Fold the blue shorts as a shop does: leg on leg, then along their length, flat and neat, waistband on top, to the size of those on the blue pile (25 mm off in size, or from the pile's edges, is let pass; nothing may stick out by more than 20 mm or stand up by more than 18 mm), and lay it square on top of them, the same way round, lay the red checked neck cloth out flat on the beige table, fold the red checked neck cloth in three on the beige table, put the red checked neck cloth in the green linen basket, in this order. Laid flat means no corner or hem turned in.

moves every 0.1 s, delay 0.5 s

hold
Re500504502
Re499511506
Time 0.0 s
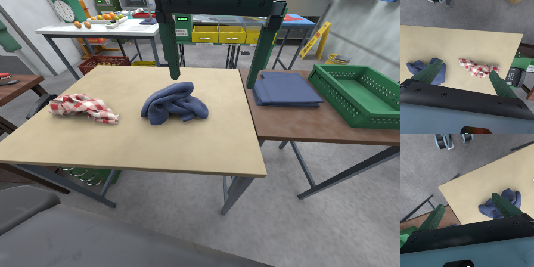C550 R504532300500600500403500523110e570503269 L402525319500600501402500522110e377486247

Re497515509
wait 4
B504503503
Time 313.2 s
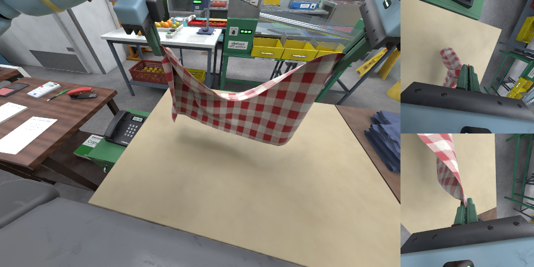C550 R580539327508594533521466592003e616523254 L469540353508594533521466592003e403518301

hold
R502500498498500500500e501496497 L496500499499500500500
R505501496497500501500e502493495 L493500499497500501500
R506500495496500501500e502492494 L492500498496500501500
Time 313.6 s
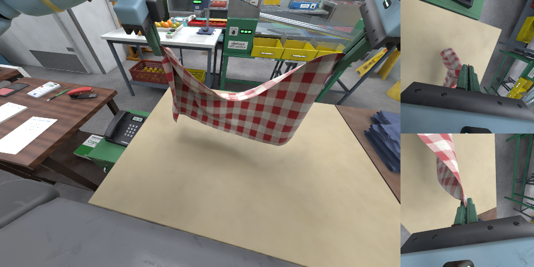C550 R580539327508594533521466592003e616523254 L469540353508594533521466592003e403518301

R506500495496500501500e502495495 L492500498496499501500
R506500495497500501500e502496496 L492499498497499501500
R506501495497500500500e501495497 L492500498497500501500
R504500497498500500500e500495498
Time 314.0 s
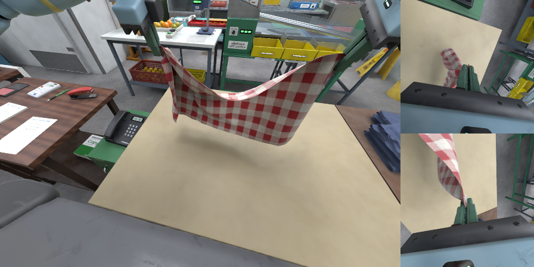C550 R581540327507595531521468592003e616521253 L468540353507595531521468592003e403518301

L499500500499500500500
hold
hold
hold
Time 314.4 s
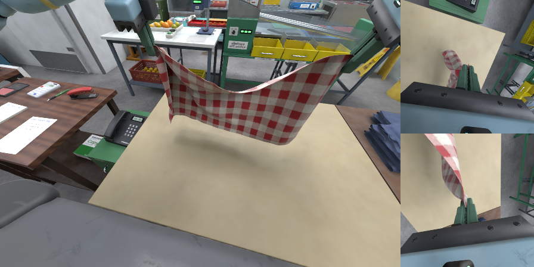C550 R583540324506596526522473594003e617519251 L464540352506596526521473594003e402518300

hold
hold
hold
hold
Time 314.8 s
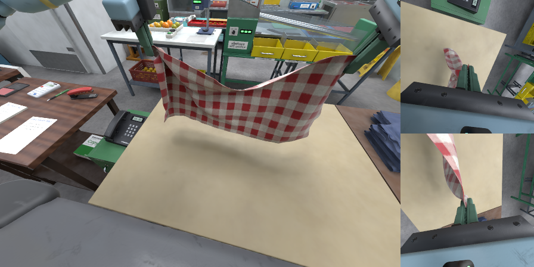C550 R584540324506596526522474594003e617519251 L464540352506596526522474594003e402518300

hold
hold
hold
hold
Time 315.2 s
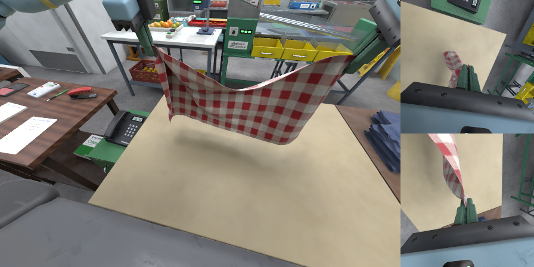C550 R583540324506596526522474594003e617519251 L464540352506596526522474594003e402518300

hold
hold
hold
hold
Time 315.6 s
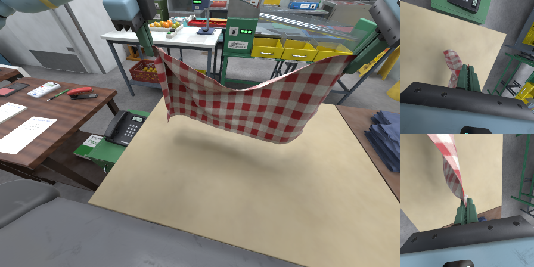C550 R583540324506596526522474594003e617519251 L464540352506596526522474594003e402518300

hold
hold
hold
hold
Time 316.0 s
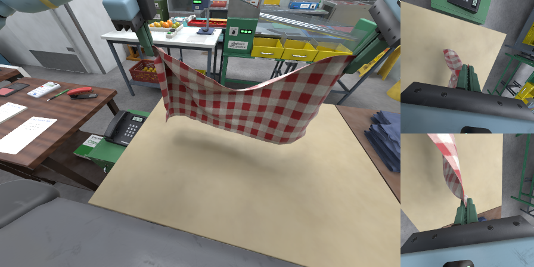C550 R583540324506596526522474594003e617519251 L464540352506596526522474594003e402518300

hold
R499499488 L496498488
R497498476 L492496477
R497497470 L490495471
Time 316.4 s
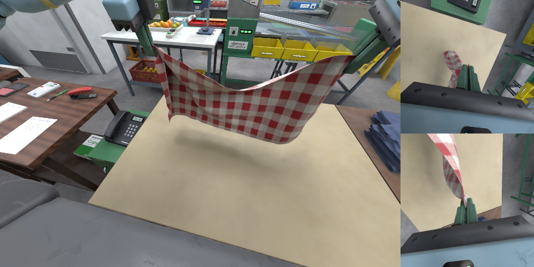C550 R583540324506596526522474594003e617519251 L464540352506596526522474594003e402518300

R496497470499500500500 L490496472e483498490
R496498471 L491498473e483497489
R496499472 L491498473
R496500472 L492498472499500500500
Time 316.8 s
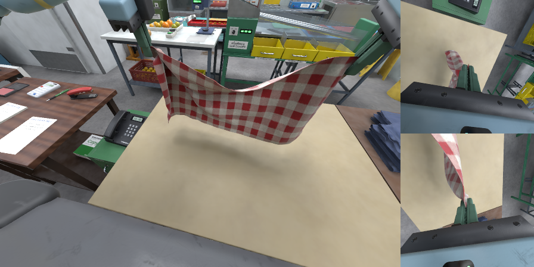C550 R583539319506596526521473594003e619519248 L462539347506596526521473594003e399518299

R495500471 L492498472
R495500471499501501500 L493499472
R494500470498501501500 L493500471498500500500
R493500470498500500500 L493500470
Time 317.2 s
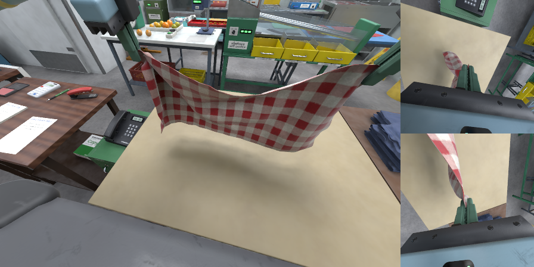C550 R581538307506596526521474594003e624519242 L459538335506596526521473594003e392518295

R493501469498500500500e506497486 L492501469498500501500
R493502469497500500500 L493501468497500501500
R494502469497500501500 L493502469e489497489
R494502471 L493503472498500500500
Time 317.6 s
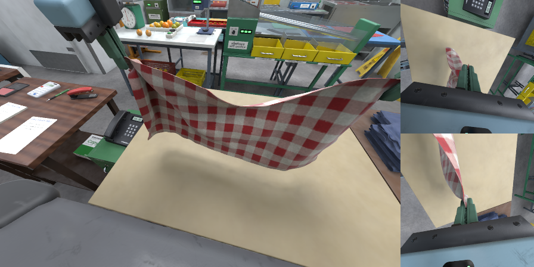C550 R579538295506597525522475594003e627520236 L455537323506597525522474594003e386518291

R494504473498500501500 L493504474498500500500
R495509477497500500500 L495508477497500501500
R496514482496500501500 L496514482496500501500
R498519492496500501500 L499519492495500501500
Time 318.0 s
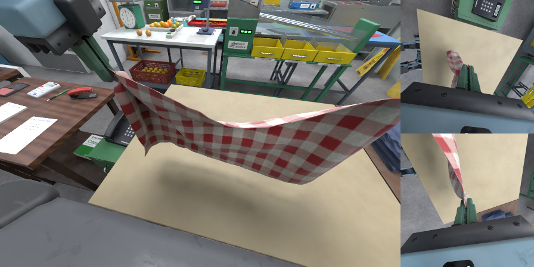C550 R575539281505597522522477595003e630519231 L452538310505597523522477595003e381518287

R501522504496500501500 L501522503496500501500
R503522515496500501500e501509505 L503522515496500501500
R505519522496500501500e499507508 L505519522497500500500
R505517525497500501500e498507510 L506517524497500500500
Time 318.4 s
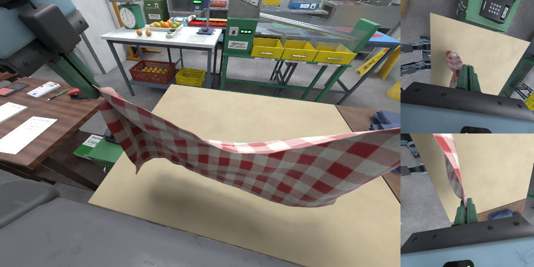C550 R573542271504598519522481596003e632520227 L450541300504598519522481596003e378519284

R505516524498500501500 L505517524498500501500
R505515524498500500500 L505515524498500501500
R506514524498500500500 L506514524498500500500
R505514524498500501500 L506515524497500500500e508504508
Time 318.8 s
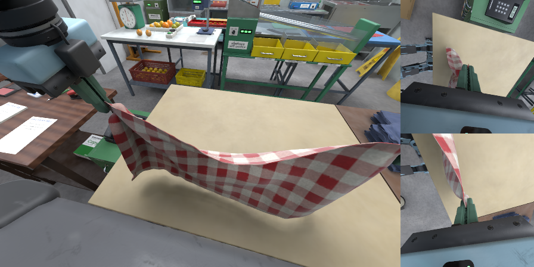C550 R574551276503599513522487597003e632524229 L451550305503599513522486597003e379523287

R505514524498500501500 L506515524497500501500
R505515523497500501500 L505515523498500501500
R505516523497500501500 L505516522498500501500
R505516522497500501500 L505517521497500500500
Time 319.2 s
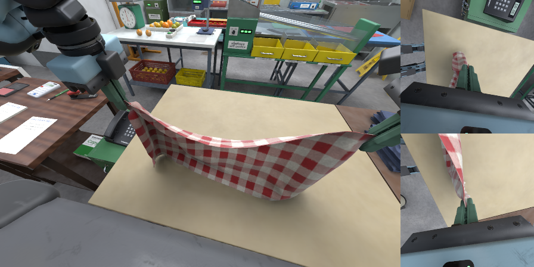C550 R577558286503600509523491597003e631528234 L453557315502600510522490597003e382527291

R505517522497500500500 L505517521497500500500
R505518522497500500500e493505513 L505518522496500501500
R504518521497500501500e493504512 L505518521496500501500
R505518521497500501500e492504513 L505518521497500501500
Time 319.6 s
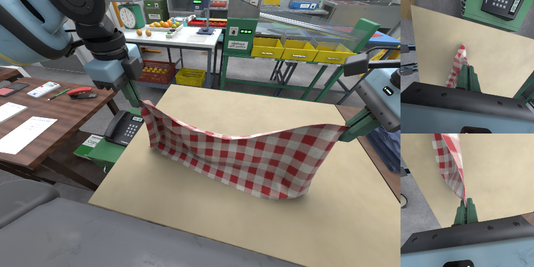C550 R579565296501600505523495597003e629531240 L456564325501600505522495597003e386529295

R504518521497500501500 L505519520497500501500
R504518521497500501500 L505518521497500501500
R504519520496500501500 L505519520497500501500
R505519520496500501500 L505519520497500501500
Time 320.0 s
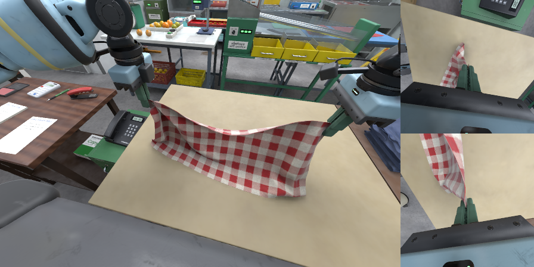C550 R581572306500600500523500597003e626533245 L458571334500600499523500597003e392532299

R505519520497500501500 L504520520496500501500e517506508
R504520520497500500500 L504520519497500501500e518504508
R504519520497500500500 L505519519497500500500
R504519520498500501500 L505519519497500500500
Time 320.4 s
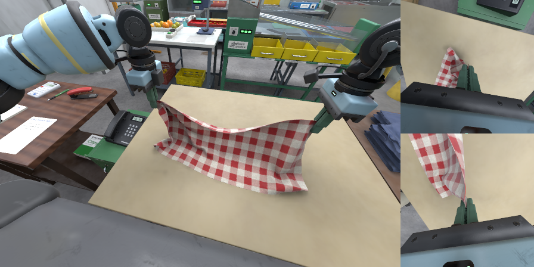C550 R583580314498600494522506597003e622536252 L460579343499600495523505597003e398535303

R504521519498500501500 L504521519497500501500
R504521519497500501500 L504521519498500501500
R504521519497500500500 L505521519498500501500
R504521519497500500500 L504521518498500501500
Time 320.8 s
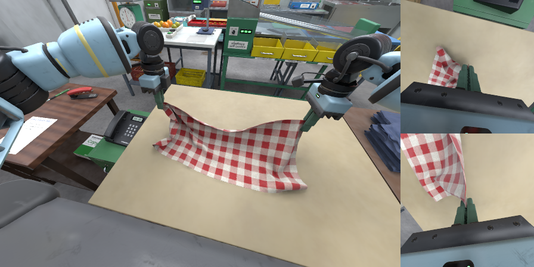C550 R585589323498599489522511597003e616540258 L462588352498599489523511597003e406538307

R504520517498500501500 L504520516497500501500
R502513511 L503513510
hold
hold
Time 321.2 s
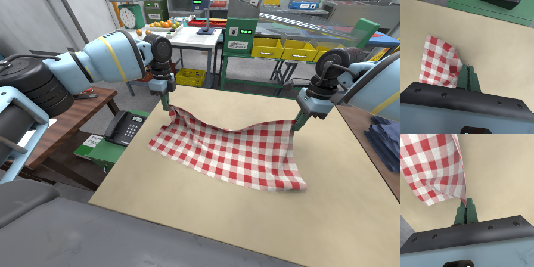C550 R587598331496599485522516596003e609544265 L464597360497599485523515596003e416543310

L499499500
hold
hold
hold
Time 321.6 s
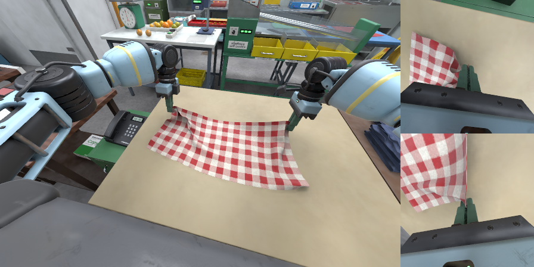C550 R588604336496598483522518596003e603547269 L465603364496598482522518596003e424546311

hold
hold
hold
R502503503499500500500 L500504503
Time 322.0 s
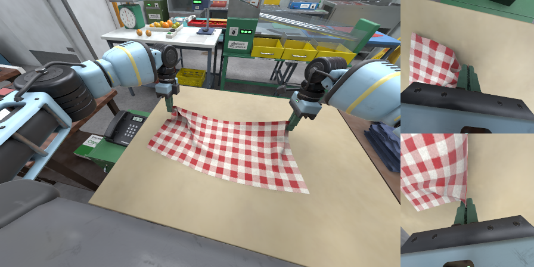C550 R588604336496598483522517596003e603547269 L465603365496598483522518596003e424546311

R504507506 L500507506
R504509507499500499500 L500509508
R504509507499500499500 L499509508499500500500
R503509506499500500500 L500509506
R504509506 L499509506
R504509506499500500500 L499509506499500501500
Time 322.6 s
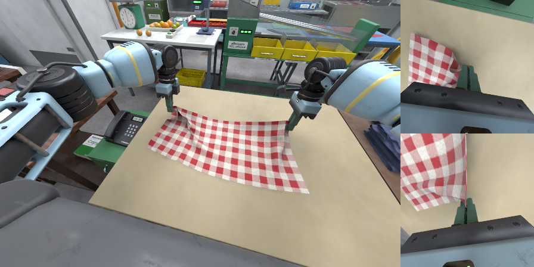C550 R589605337496598482522518596003e601547271 L465604366496598483522518596003e425547311

R503510505 L498509506
R503510504499500500500 L499508505
R504509504 L499508504499500500500
R502506502 L499505502
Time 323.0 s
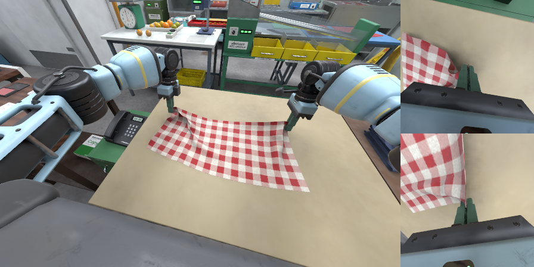C550 R591609340496598481522519596003e596549273 L465608369496598482523519596003e430549311

hold
hold
hold
hold
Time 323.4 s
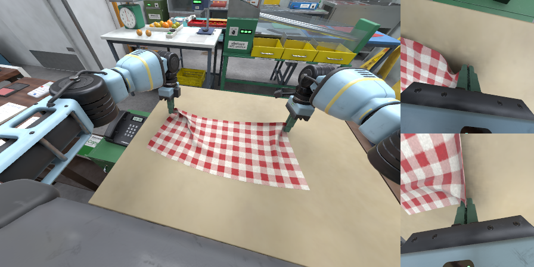C550 R592613342496598480522521595003e590551276 L464612371495598480522520595003e437551311

R501500501499500501533 L499500500500499500533
R502499502 L498499501
R501499502500500501500 L498499502
R502499501501500500500 L498499501
R502499500 L498499501501500500500
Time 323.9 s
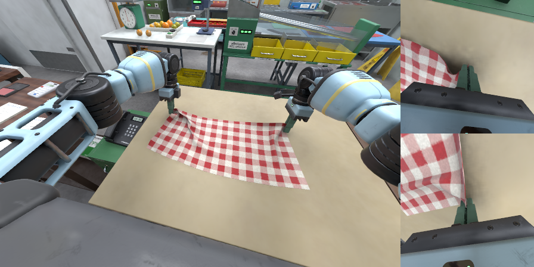C550 R592613342496598480522521595003e589552276 L464612371495598480522521595003e438551311

R502499500501500500500 L498499501
R502499500502500500500 L498499501501500499500
R502499500 L498499501502500499500
R502498500501501500500 L497498501
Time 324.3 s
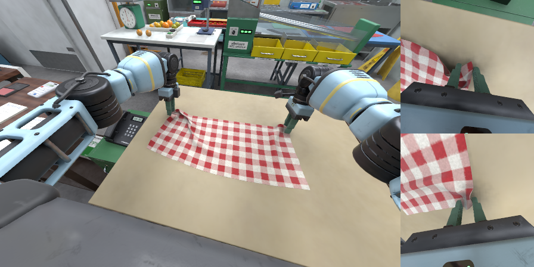C550 R593613342495598479522521595036e587552277 L463612372496598480522521595036e438551311

R501498500501501499500 L497499501501500500500
L499500501
R501500500
hold
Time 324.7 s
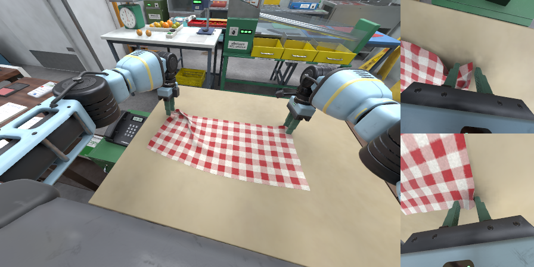C550 R594613342495598481522519596036e590551276 L462611372496598481522519596036e434551311

L500500500
R500498500 L499498500
R502490499503499500500 L497489500503500500500
R505480498505499499500 L495479501505500499500
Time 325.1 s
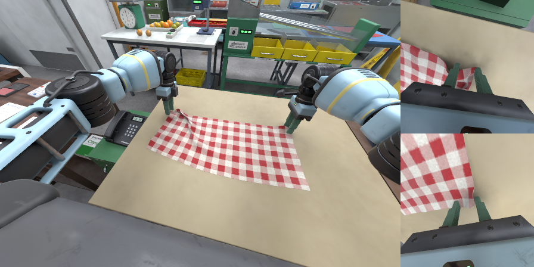C550 R594612342496598483523518596036e591551275 L462611372496598483522517596036e433551311

R507473496506500499500 L493474501506500499500e475482499
R505473496506500499500 L494474500506501499500
R506475496506500499500 L493474500505501499500
R506475497506500499500 L494474501505500498500
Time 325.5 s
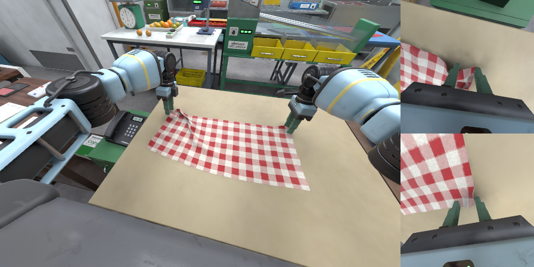C550 R594611342496598483523518596036e594550274 L461610372496599483522517596036e431550311

R506474497506500499500 L494474501505500498500
R505475497505500499500 L494476501505500499500
R503484498503500499500 L496485501504500499500
hold
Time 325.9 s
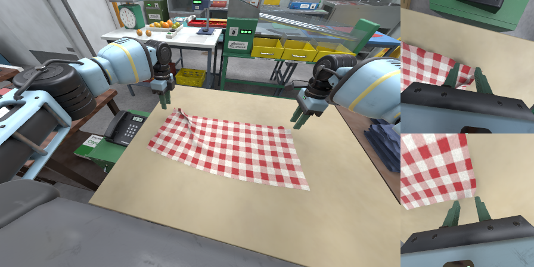C550 R597601341498600492522509597036e605544268 L459599373497600492523508597036e420543311

L500500500500500500500
hold
hold
hold
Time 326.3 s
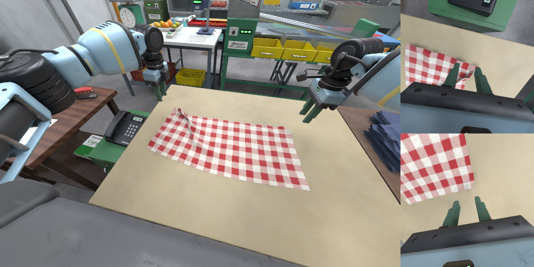C550 R599590340499600500523500597036e610540264 L456589373500600500523500597036e414539309

R496501501503505498483 L501501491500501500540
R493502501507511496500 L502502481500501500540
R491503501508513495500 L502504477500501500540
R492504501508513496500 L502505479499502500536e485499495
